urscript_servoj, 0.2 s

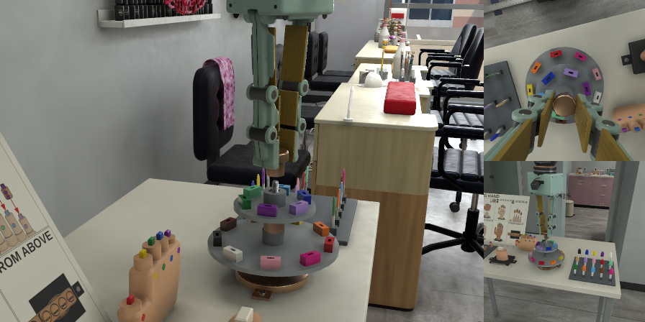R joints 9 27 119 0 34 -168, 661 -101 1034, 0 0 -100, 36 93 0, 32. Torso joints 146. Camera 515 586 1215, 26 -93 -28, -96 -27 2
servoj([0.1593, 0.4686, 2.0687, 0.0031, 0.6009, -2.9300])
rq_move(209)
set_torso([0.146])

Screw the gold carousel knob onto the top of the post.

servoj([0.1587, 0.4727, 2.0706, 0.0015, 0.5947, -2.9281])
rq_move(255)
